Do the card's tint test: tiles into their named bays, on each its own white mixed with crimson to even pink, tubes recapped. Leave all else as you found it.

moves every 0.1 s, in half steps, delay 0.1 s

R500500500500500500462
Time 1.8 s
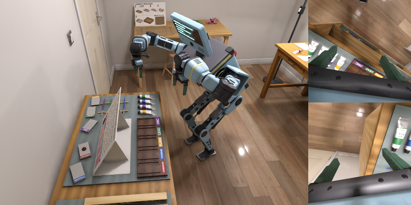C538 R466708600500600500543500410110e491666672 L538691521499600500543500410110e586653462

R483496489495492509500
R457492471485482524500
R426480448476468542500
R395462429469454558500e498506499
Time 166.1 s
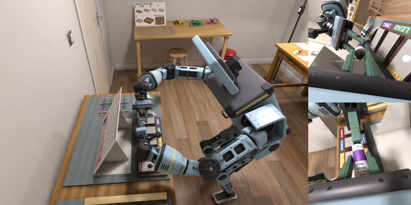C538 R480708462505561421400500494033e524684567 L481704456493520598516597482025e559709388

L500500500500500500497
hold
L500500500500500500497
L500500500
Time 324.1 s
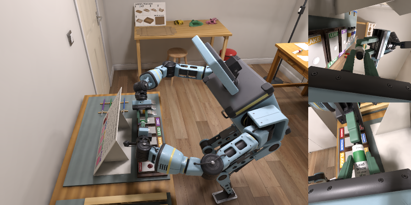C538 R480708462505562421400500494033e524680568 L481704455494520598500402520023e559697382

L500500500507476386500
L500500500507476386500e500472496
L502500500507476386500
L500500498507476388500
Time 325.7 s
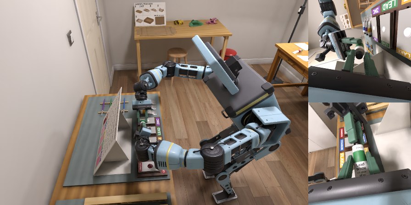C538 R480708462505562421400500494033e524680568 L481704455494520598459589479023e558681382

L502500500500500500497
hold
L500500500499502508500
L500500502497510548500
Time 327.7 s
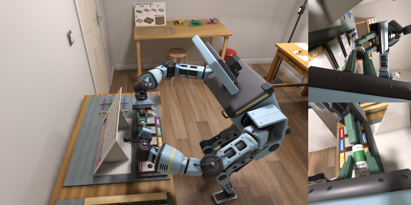C538 R480708462505562421400500494033e524680568 L481704455494520598551417521018e559700383

L500500500493524616500e499514506
L500500500493524616500
L500498500493526616500
L500500500493526616500
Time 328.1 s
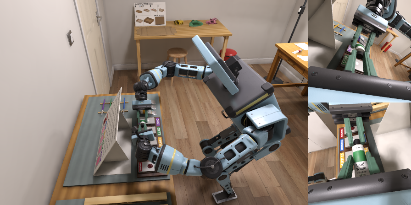C538 R480708462505562421400500494033e524680568 L481704455493520598599488509018e560704384

L500500500493524616497
L500500502493524616509
L500500502492522608500
L498500500494514568500
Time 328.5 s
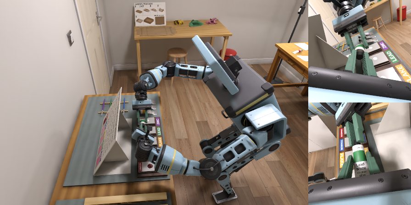C538 R480708463504562421400500494033e524680568 L481704455494520598565575489018e559709387

L500500500499506524500
hold
hold
L500500500500500500497
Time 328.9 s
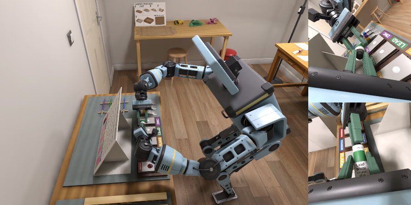C538 R480708463505562421400500494033e524680568 L481704455494520598548586486016e559709388

L500500500500500500496
L500500500500500500509
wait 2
L500498500500500500508
L500498500499500506500
L500500500498508538500
L500500500496514566500
L498500500497510548500
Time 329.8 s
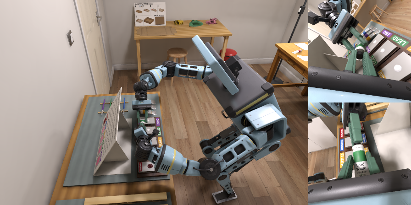C538 R480708462505562421400500494033e524680568 L481704455494520598537591484016e559710388

L498500500498504520500
hold
hold
L500500500500500500511
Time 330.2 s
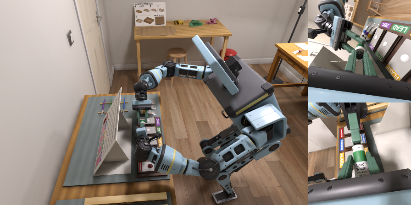C538 R480708463504562421400499494033e524680568 L481704455494520598515597481017e559710389

hold
hold
hold
L500498498
L502496482e506494487
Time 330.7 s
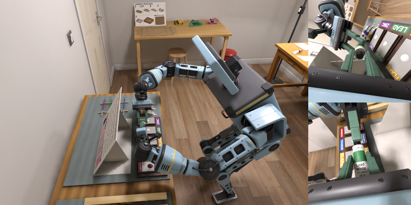C538 R480708463505562422400500494033e524680568 L481704455494520598515597481028e559710389

R500500504500502500500 L506492462e511492475
R499504524502512498500 L524488446e525500461
R496508550504524498500 L545484441e541510444
R494512584504538498500e532468586 L571486446e561520428
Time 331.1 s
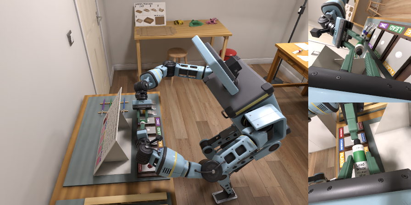C538 R480709464502562422400501498033e524679570 L483703448494520598515597481028e562709384

R494518608506548499500 L592488452
R493518618506552499500 L602486457
R495522618508552497500 L604486457
R493522618508554497500 L602488457
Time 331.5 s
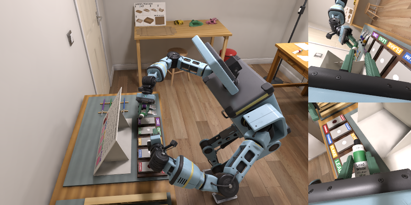C538 R479712486477565428405500531033e534672590 L501700437493521598515597481028e577714368

R493520618506554497500e557478567 L602488457
R494520622507554495500e555490561 L602486457
R494520622505554494500 L602486457
R494520622505554494500e552532556 L600486457
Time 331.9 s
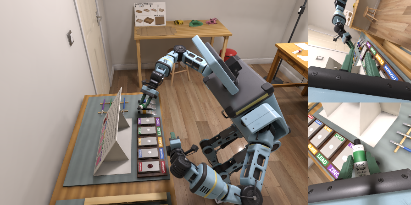C538 R477717513453570446425500566033e546667606 L524697427493521598515597481028e597714354

R496520624505556493500e549534548 L597488459
R496520626505556493500e548522540 L580490467
R496520622505554494500e544518533 L557492476502502498500e565462479
R498522621505552493500e541518529 L530494487
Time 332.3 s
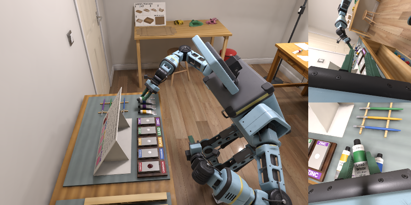C538 R477721540439573470457501590033e558673617 L544694419493521598515597481028e619707346

R499524611503548494500e534516522
R499538576502534496500
R499548542502520496500
R500550516
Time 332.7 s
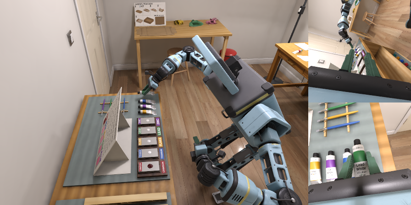C538 R477727562435576493490500599033e565677622 L548694417494520598516597481028e623704344

R500542502
R500530500
R500518500
hold
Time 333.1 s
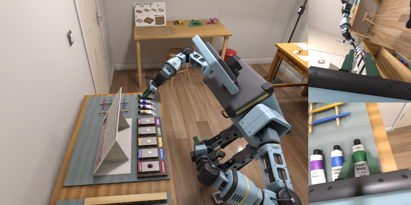C538 R477737564436577496493500600033e564680621 L548694417494520598516597481028e623704344

hold
hold
R500500498500500500513
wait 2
R500500500
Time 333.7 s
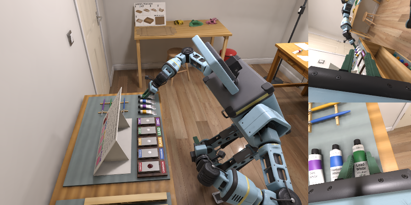C538 R477738564436577496493499600033e564680621 L548694417494520598516597481028e623704344

hold
hold
R502488500
R504468500
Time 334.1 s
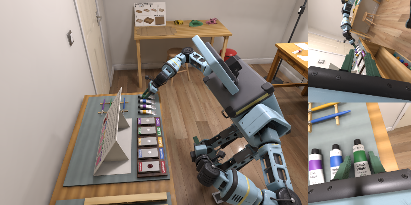C538 R477738564436577496493499600046e564680621 L548694417494520598516597481028e623704344

R506452501
R506448501
R504450500
R502454500
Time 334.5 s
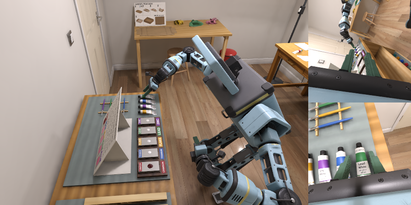C538 R478728564436577496493500600046e566678622 L548694417494520598516597481028e623704344

R505464509
R515484524
R529496546 L500500500
R541500563
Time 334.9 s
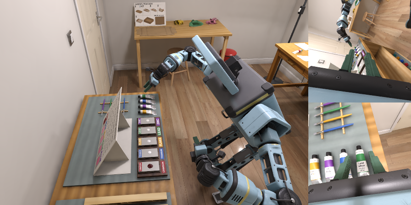C538 R480721566436577496493500600046e569678624 L547694417494520598516597481028e623704344

R548500574
R550500576
R545500568
R534500552502502500500
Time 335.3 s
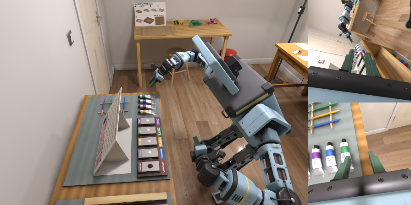C538 R490721581436577495493500600046e587685630 L548694417494520598516597481028e623704344

R521500531
R509500513500500500500
hold
hold
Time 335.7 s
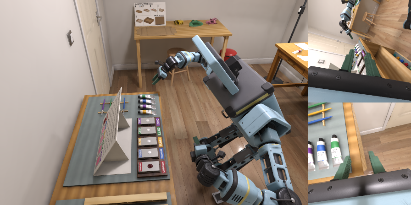C538 R495721589436577496493500600046e596688632 L548694417494520598516597481028e623704344

hold
B502499504
B509497516
B518495532
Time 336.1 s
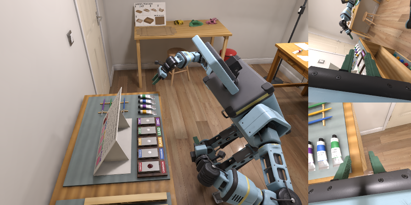C538 R494721589436577496493500600046e595688632 L548694417493520598516597481028e623704344

B527492548
B533490560
B537490566
B538490568
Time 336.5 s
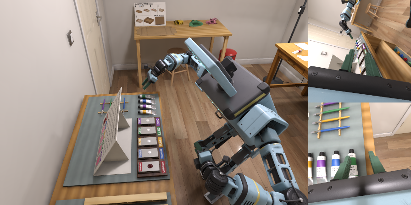C538 R472721569437577487480500598046e566688625 L547694406480520596518597484028e632704344

B536490564
B531491556
B524493545
B516495530
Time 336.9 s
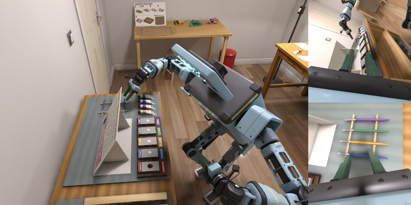C538 R443721536441577475461500592046e525688609 L549694391462520590521597487028e644704346

B507498513
hold
hold
hold
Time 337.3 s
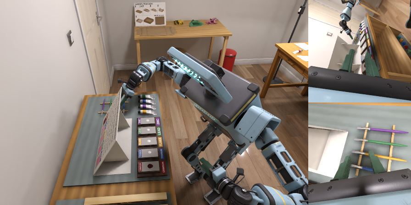C538 R437721526442577472456500590046e514688603 L550694386457520588522597489028e648704347

hold
hold
hold
E499501
E484503
